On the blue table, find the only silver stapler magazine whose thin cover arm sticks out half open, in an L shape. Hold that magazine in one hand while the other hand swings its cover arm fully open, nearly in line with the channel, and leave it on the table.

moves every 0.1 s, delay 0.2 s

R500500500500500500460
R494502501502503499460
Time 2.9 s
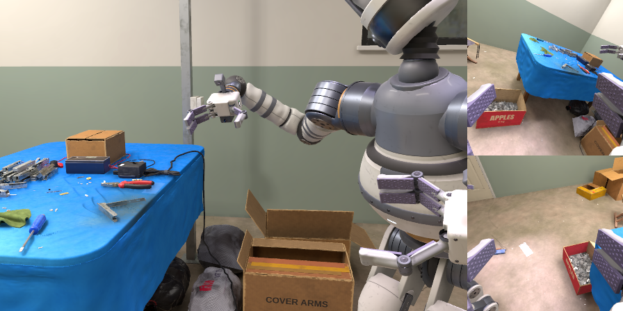C512 R485537508474537411406510531120e559548565 L544549381415512551543461581120e657521344

R485506503506509498460
R474512505511517496500
R465517507514523495460
R459520508514528495460
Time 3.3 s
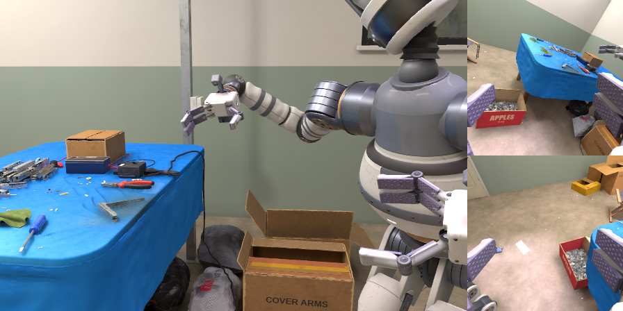C512 R480539509466544417410510542103e558545566 L544549381415512551543461581120e657521344

R457522510513530496473
R459522510511531496500
R460521510509531497500
R462521509506530498500
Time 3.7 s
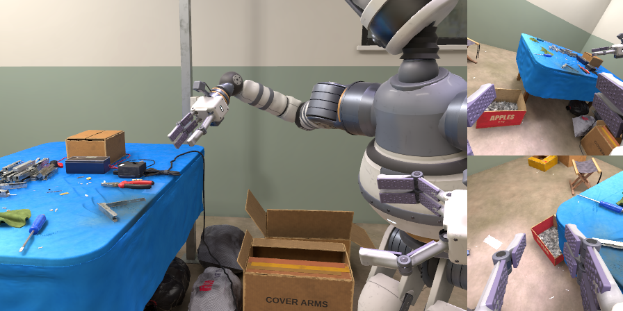C512 R464547513443560444433506574052e556535569 L544549381415512551543461581120e657521344

R463521509505529499500
R465522509503529499500
R464523510503530499500
R463524510502531500500
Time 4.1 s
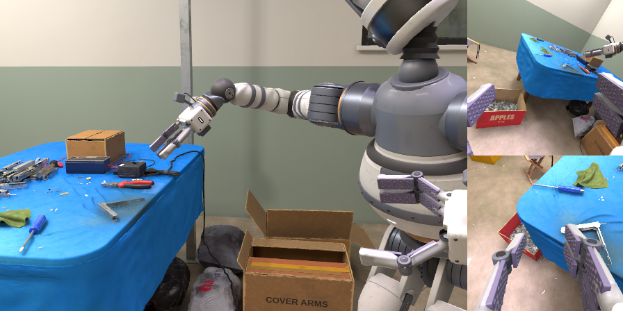C512 R450556517430566473465501594052e546528569 L544549381415512551543461581120e657521344

R463525510501532501500
R463526511500533502500
R464527511500533502500
R464528511500533502500
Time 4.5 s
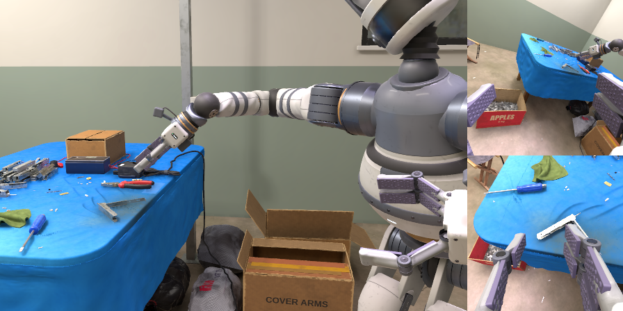C512 R435566521425566505507501600052e528527564 L544549381415512551543461581120e657521344

R465530510499533502500
R466531510499533502500
R468532510500534502500
R472528509501531501500
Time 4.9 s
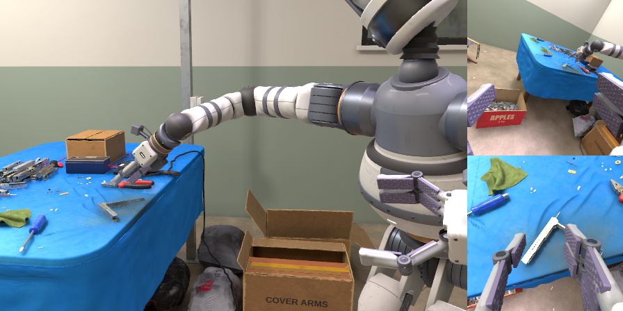C512 R421577525433565535548502587052e507524550 L544549381415512551543461581120e657521344

R477524507502527500500
R484519506502521499500
R490514503502515499500
R495508502501509500500
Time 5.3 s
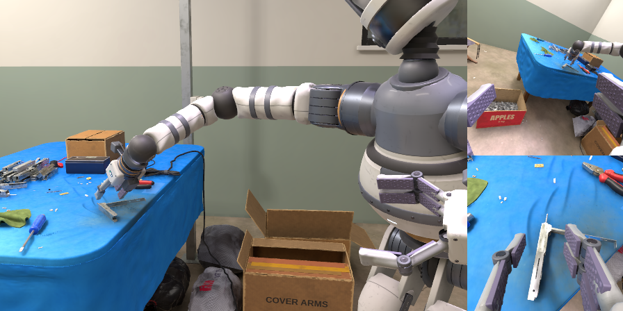C512 R412587528450564559577501564052e492525530 L544549381415512551543461581120e657521344

R498503500
hold
hold
hold
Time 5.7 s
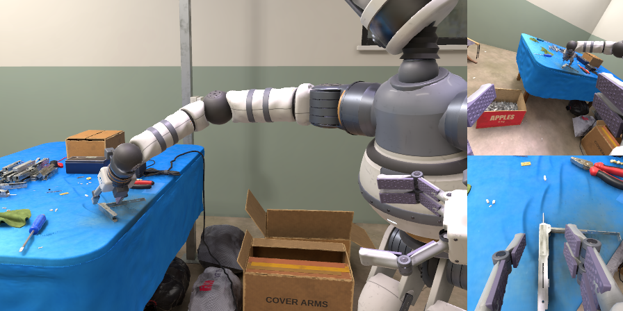C512 R410589529455564563582500558052e489527525 L544549381415512551543461581120e657521344

R499501500
R499503500
R498505499500499500500
R498506499
R499506499
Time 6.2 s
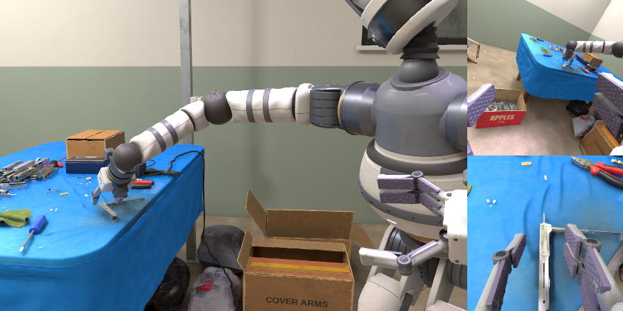C512 R410590528455563563582500558052e489527524 L544549381415512551543461581120e657521344

R499506499
R499506499501499500500
R499506499
R500506499
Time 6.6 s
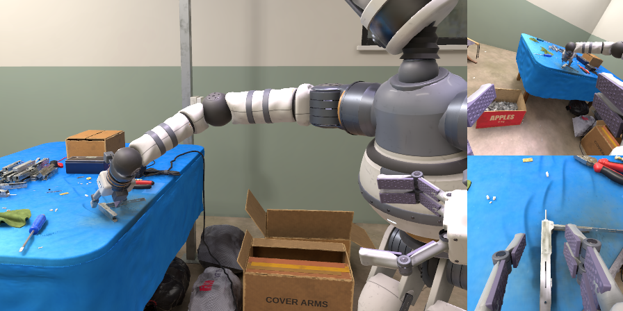C512 R409592528455563563581500559052e488528523 L544549381415512551543461581120e657521344

R500506500
R500506500
R500506500
R500500500
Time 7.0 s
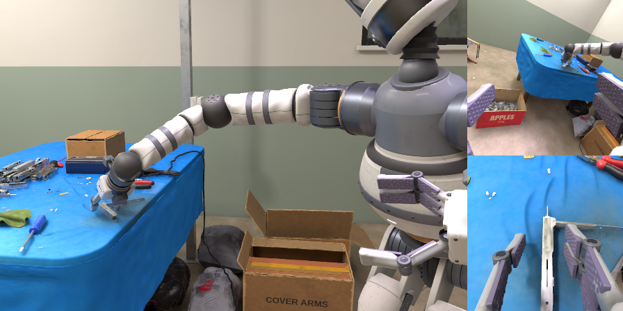C512 R409595528454563563581500559052e488529522 L544549381415512551543461581120e657521344

hold
hold
hold
hold
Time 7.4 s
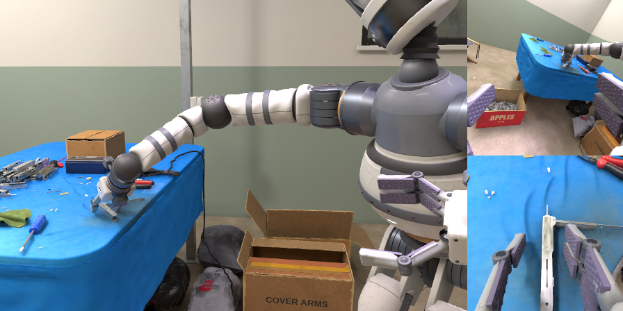C512 R409595528454563563581500559052e488529522 L544549381415512551543461581120e657521344

hold
R500500500500500500460
R500500500500500500460
R500500500500500500460
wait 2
R500500500499500500460
R500500500500500500479
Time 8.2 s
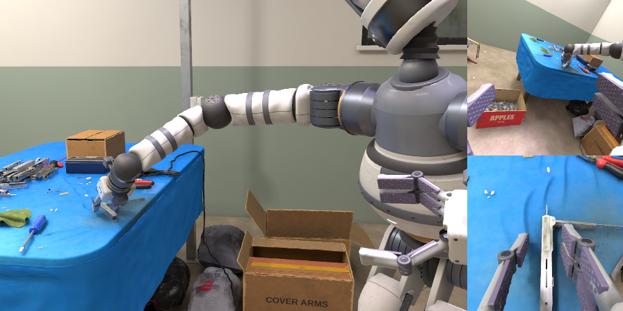C512 R409595528454563563581500559021e488529522 L544549381415512551543461581120e657521344

hold
R500500500500500500500
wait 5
R502490497 L500500500500500500460
R504479493500499500500 L500500500500500500460
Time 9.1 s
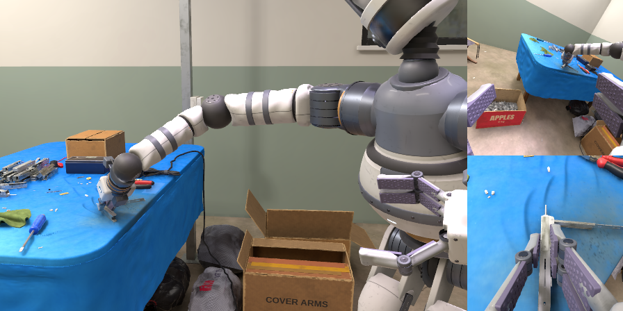C512 R409595528454563563581500559012e488529522 L544549381415512551543461581120e657521344

R509469483500495500500 L500500500500500500460
R514466474500491500500
R520470464500485500500
R523476458500481499500 L500500500500500500460
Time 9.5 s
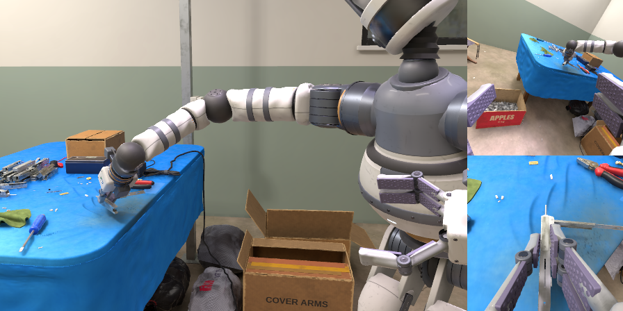C512 R412585522450563559576500564012e490524527 L544549381415512551543461581112e657521344

R525483455501479499500 L500500500500500500460
R526487454502479498500 L500500500500500500460
R528491453503479498500 L500500500500500500460
R528493454503480497500 L500500500500500500460
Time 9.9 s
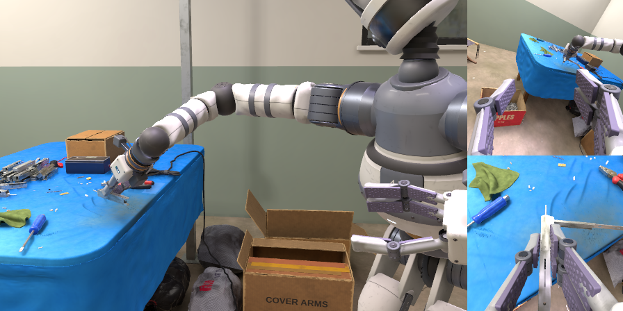C512 R422577505436563544556499583012e493521534 L544549381415512551543461581063e657521344

R528496454504479496500 L500500500500500500467
R528497455505479496500
R529498455506479497500
R530499455507479497500
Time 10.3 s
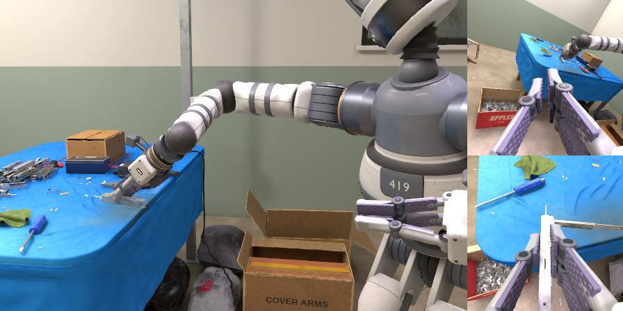C512 R433574487429564529531492595012e493520533 L544549381415512551543461581003e657521344

R530500456507480498500
R531501456508480498500e491499481 L499500499
R531501457508480498500 L492500498497502498500
R531501458508479498500 L482501496494504497500
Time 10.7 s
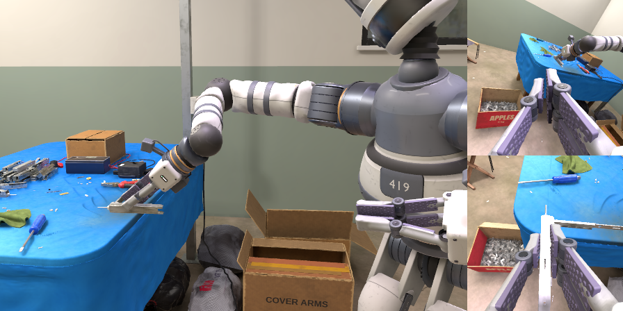C512 R444574470424563515505482598012e490519526 L544549381415512551543461581003e657521344

R531502458508479499500 L470502496491507495500
R531502459508480500500 L463502497490509494500
R532502460508480501500 L457501500488510493500
R532502460507480501500 L454501503487510493500
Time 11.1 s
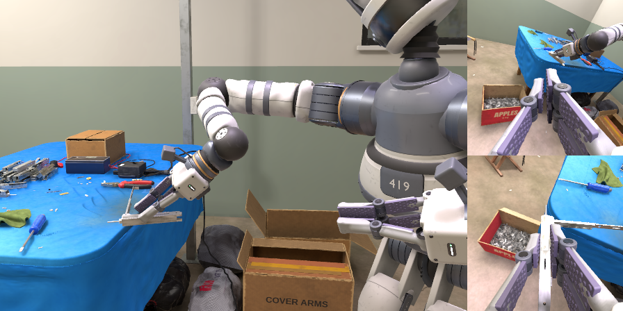C512 R456574453422563501478471593012e486517515 L534550380421522557548467581003e641510339

R533502460507479501500 L451502507487510493500
R532502461507480502500 L452503508487510494500
R533502461507480503500 L453503511487510494500
R534502461506479503500 L454503513487509494500
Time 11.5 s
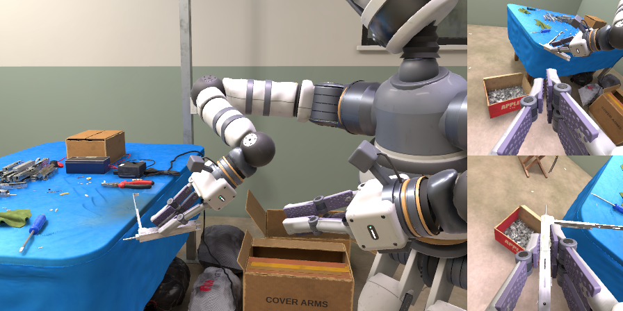C512 R469575438423562486455462581012e484516502 L515551382433539563558475578003e614497341

R535502461506479503500 L455504517488508494500
R536502461505479503500 L456506520488508494500
R536502461505479503500 L459507523488508494500
R536502462504479503500 L462508527489508494500
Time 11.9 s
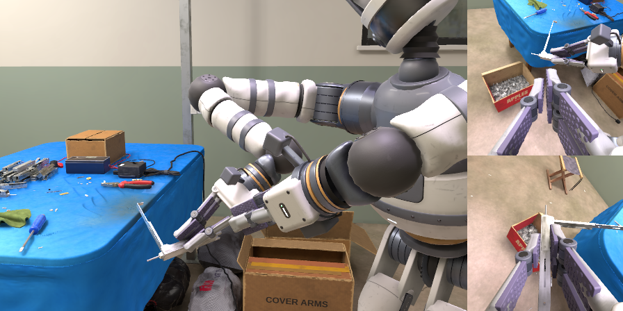C512 R482576422426560471437453562012e485515487 L498552389445555563566483573003e590490353

R533501466503481503500 L470510531490507495500
R530501470502483503500 L477511532491507496500
R524501476501487502500 L487511529492505497500
R516501484501491501500 L495510523494504498500
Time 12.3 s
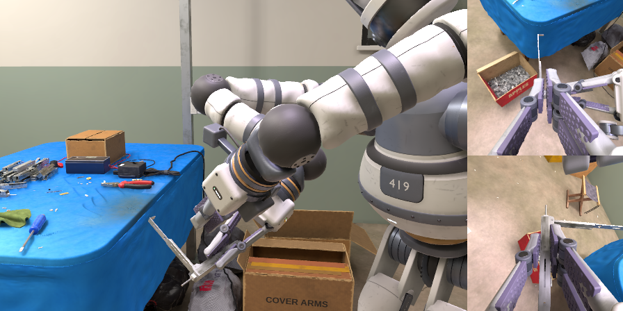C512 R496576408433559455426447541012e488515474 L485556401457567560573487567003e572490368

R509500491500495500500 L499506513496502499500
L500502505
R500500500500499500500
hold
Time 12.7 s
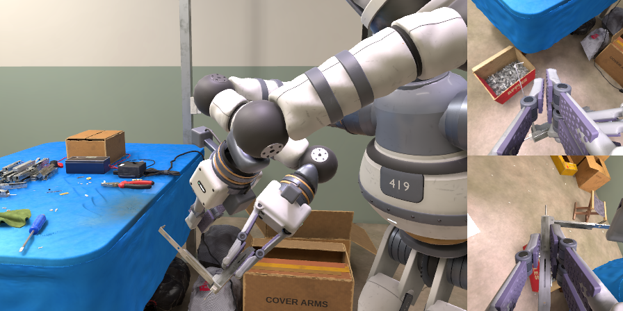C512 R500576403436559450423446535012e489515471 L484558407461572558576489565003e568489374

R500500500
L497503501
L493510504
L489517505
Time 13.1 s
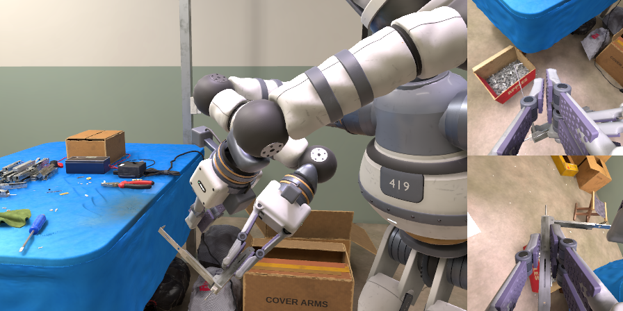C512 R500576404436559450423446534012e489514471 L484559407461571558575489565003e568490374

L487521505
L485517499
L485510491500499501500
L484504482500497502500
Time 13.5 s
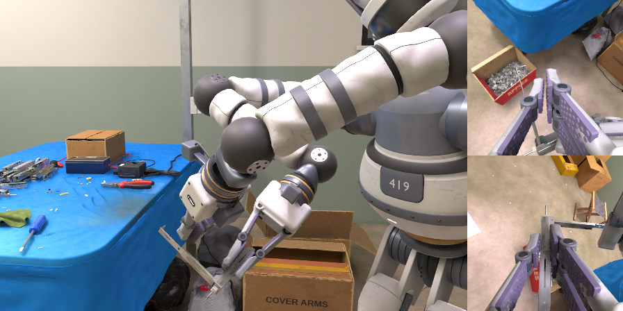C512 R500576404436559450423446534012e489515471 L479566409461572558576489564003e563497376

L485502476499496503500
L486503472499495504500
L489504470499495504500
L493506470499494504500
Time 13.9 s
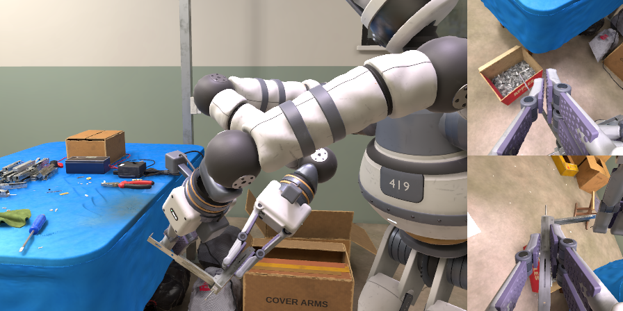C512 R500576404436559450423446534012e489514471 L473567400456571556573492568003e561503376

L497508472498494504500
L501510474498494504500e511504482
L505511476499495504500e511504481
L507511479499496504500
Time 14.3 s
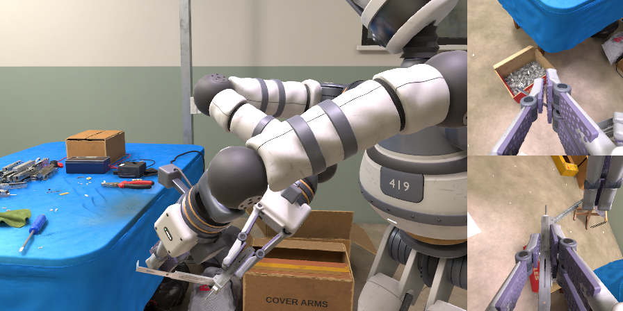C512 R500576404436559450423446534012e489515471 L471570389449569551568497573003e563506371

L507508483499497503500
L507508488499497502500
L505506491
L503504495
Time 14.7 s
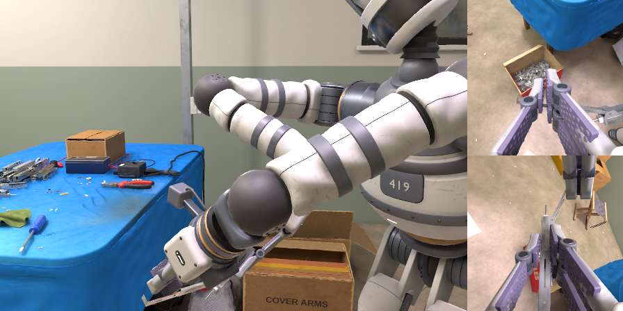C512 R500576404436559450423446534012e489515471 L474574382443567548565500576003e567507365

hold
hold
hold
L505488498500498500500
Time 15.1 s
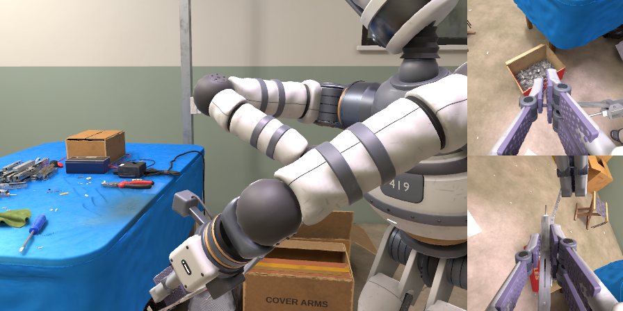C512 R500577403437559450423446533012e489515471 L475575381443567547564501577003e568507364

R499499501 L510475496500497501500
R495499505499503500500 L517460493500496501500
R489500511499506499500 L524456491501495500500
R480499521499511498500 L530455487501494500500
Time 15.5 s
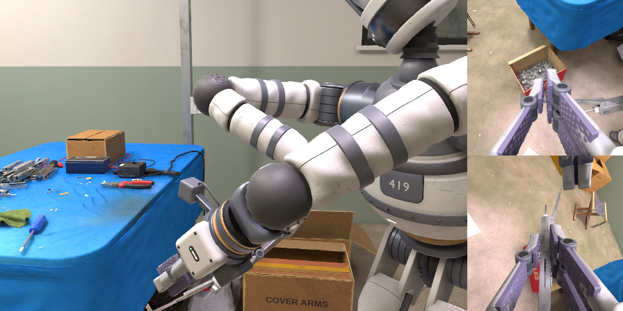C512 R499576404436559451424446535012e489515471 L478567379440566545561501579003e573499362

R472499529498516498500 L537460484501493500500
R467498534497519497500 L541467481501493500500
R464498537496520497500 L544473478501492500500
R464498538496521496500 L544482476501492500500
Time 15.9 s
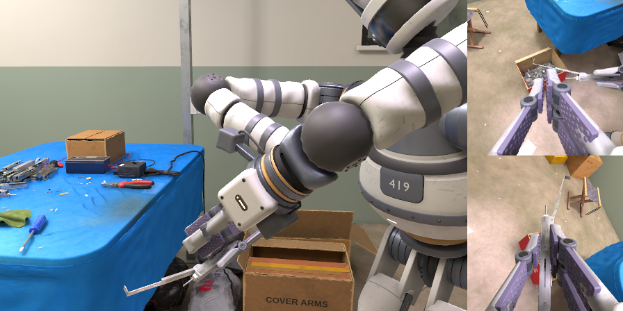C512 R490576414430560461430450550012e486515480 L492551373435565539553501585003e589483358

R465498538495521496500 L542488476501493500500
R465498538495521497500 L535494478501494500500
R466498539494520497500 L526497483501495500500
R466498539494520497500 L514500491
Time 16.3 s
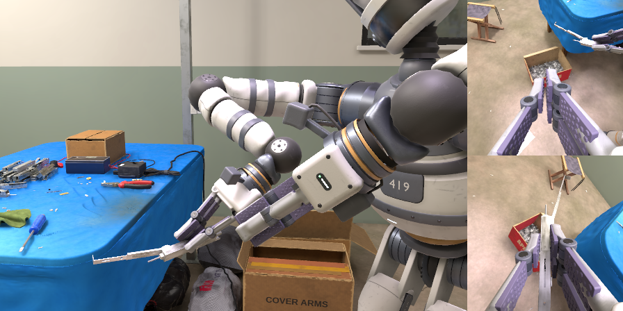C512 R476575429424562478444457571012e484515495 L508545364431564533544501590003e607477355

R467497539493520498500
R467498539493520498500 L501501499
R468498539493520499500
R469498539493520499500
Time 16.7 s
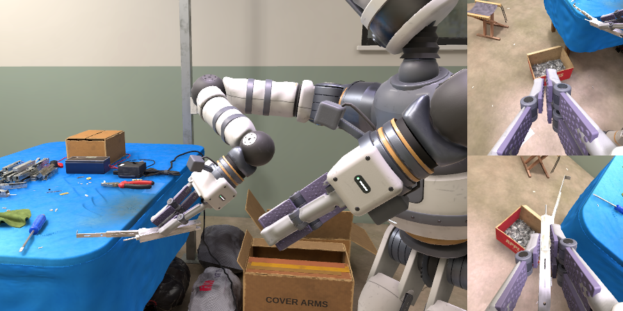C512 R463575445423563492464467587012e485516509 L511545362430564532542500591003e610476354

R470498539492520500500
R470498540492520500500
R470498540492520501500
R470499541493520501500
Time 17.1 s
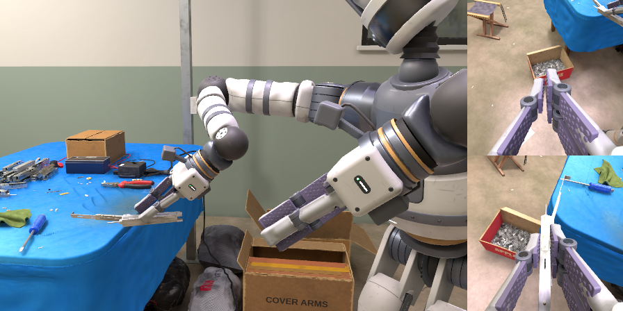C512 R451574461423564506489477597012e488517521 L511545362430564532542500591003e610476354

R470500541493520502500
R470500542493520502500
R471500542494520502500
R471501543494520503500
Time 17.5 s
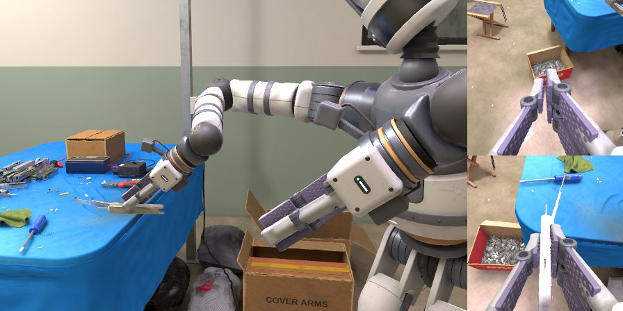C512 R439574477426564521516487598012e491519530 L511545362430564532542500591003e610476354

R471502543495520503500
R472503544495520504500
R472504545496520503500
R473507545497520503500e499506499
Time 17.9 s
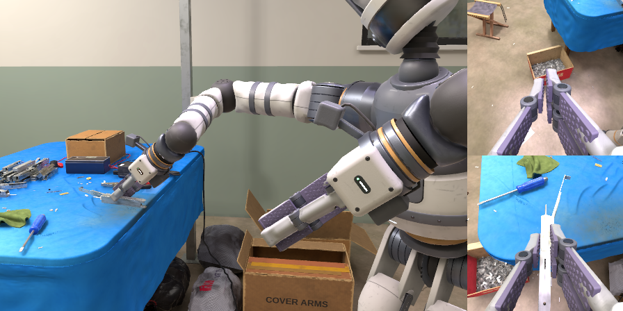C512 R427575495432564535543496590012e494520534 L511545362430564532542500591003e610476354

R473510545498521502500e497507495
R474514544500521502500
R475517543500521501500
R479523538501518501500
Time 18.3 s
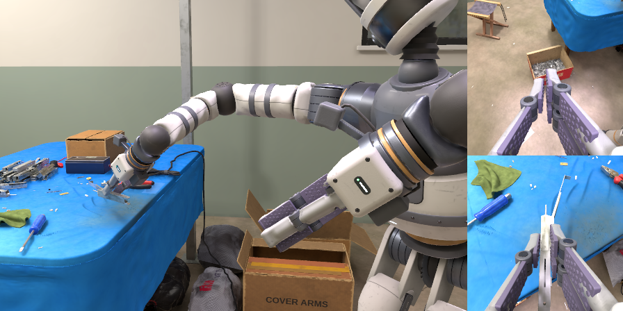C512 R417579513443564551567500575012e493522532 L511545362430564532542500591003e610476354

R483527530500513501500
R488527520500508501500
R493524511
R497518504
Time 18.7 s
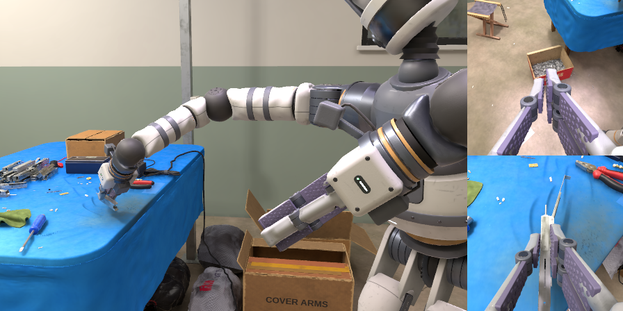C512 R410589527454564562581500559012e489526524 L511545362430564532542500591003e610476354

R498513501
R499508500
R500505499
hold
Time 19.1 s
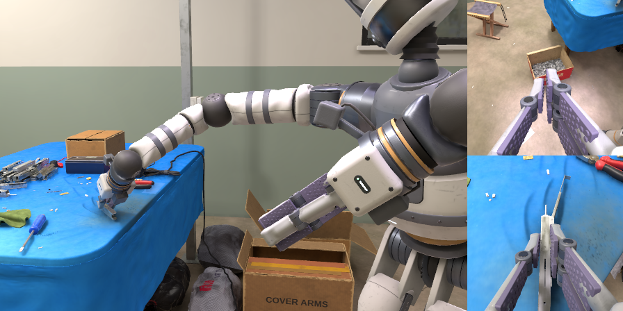C512 R409594528454563562581500559012e488528522 L511545362430564532542500591003e610476354

R500501500
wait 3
R500500500501500500540 L500500500500500500540
R500500500501500500540 L500500500500500500540
R500500500500500500540 L500500500500500500540
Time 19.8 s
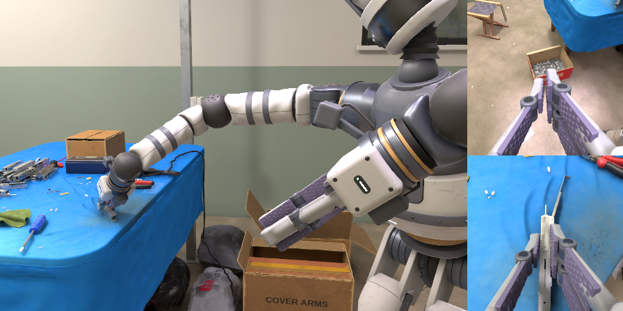C512 R409595528454563562581500559012e488529522 L511545362430564532542500591003e610476354

R500500500500500500540 L500500500500500500540
R500500500500500500540 L500500500500500500540
R500500500500500500521 L500500500500500500540
L500500500500500500518
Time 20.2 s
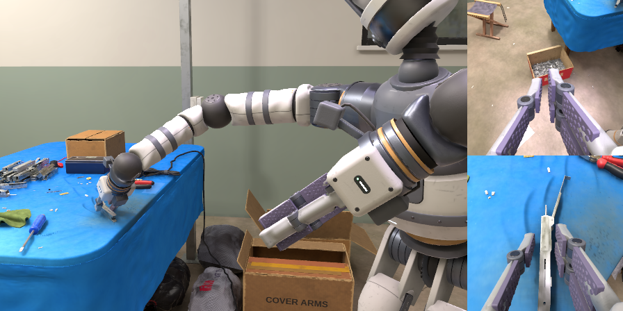C512 R409595528454563563581500559051e488529522 L511545362430564532542500591029e610476354

hold
hold
hold
hold
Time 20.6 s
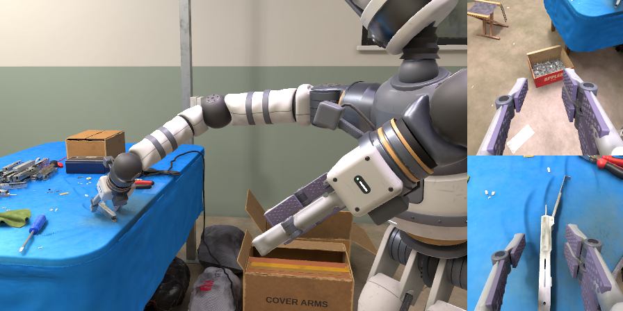C512 R409595528454563562581500559060e488529522 L511545362430564532542500591060e610476354

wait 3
R501494499
R502484498500499500500
R505471496500497500500
R511459491500494500500
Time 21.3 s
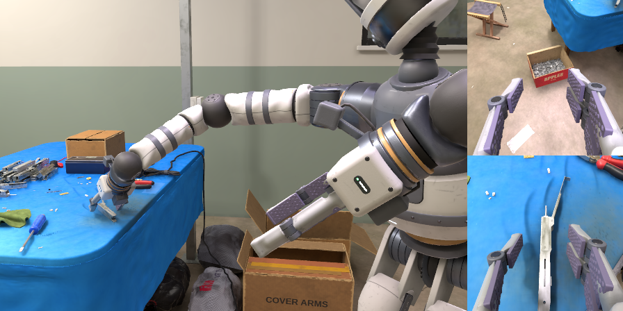C512 R410592528454563562580500560060e489528523 L511545362430564532542500591059e610476354

R518454485500492500500
R525455480500491500500
R526463479500492499500
R525471481501494499500
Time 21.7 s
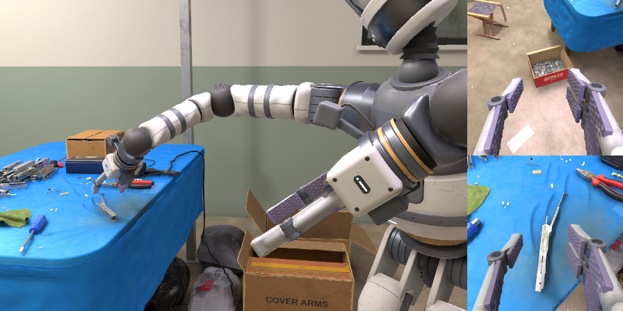C512 R416576522447563557574500568060e494521534 L511545362430564532542500591059e610476354

R517482487501496499500
R509491493
R502498498500500500500
hold
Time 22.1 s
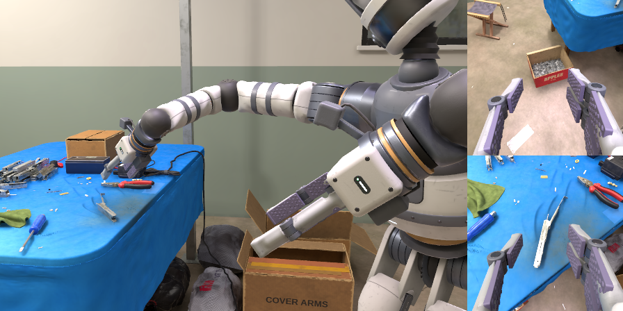C512 R423567517444563554569500572060e496520538 L511545362430564532542500591059e610476354

hold
hold
hold
hold
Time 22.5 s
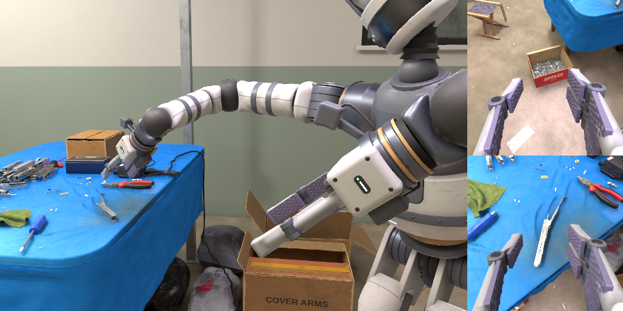C512 R423567516444563554569500572060e496520538 L511545362430564532542500591059e610476354

hold
hold
hold
hold
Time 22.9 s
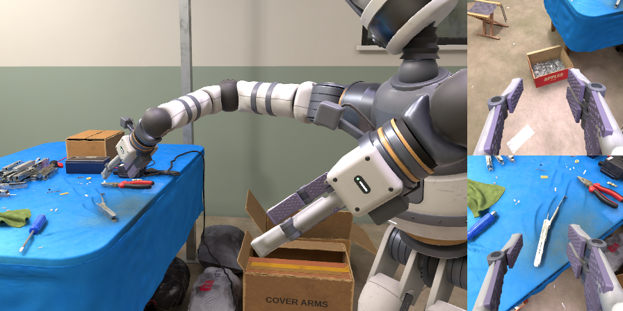C512 R423567516444563554569500572060e496520538 L511545362430564532542500591059e610476354

done
